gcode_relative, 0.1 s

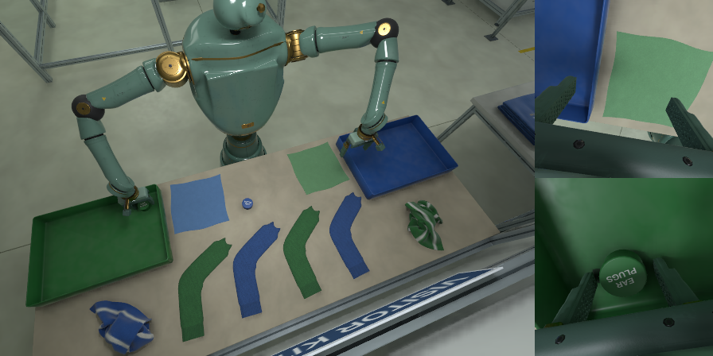R 299 -557 26, 0 0 -100, 0 -100 0, 70. L 423 411 203, 0 0 -100, 0 -100 0, 110. Base. Camera 850 -190 1094, -42 19 -89, 33 94 4

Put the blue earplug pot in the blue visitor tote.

T1 G91 G1 X0.6 Y0.1 Z13.8
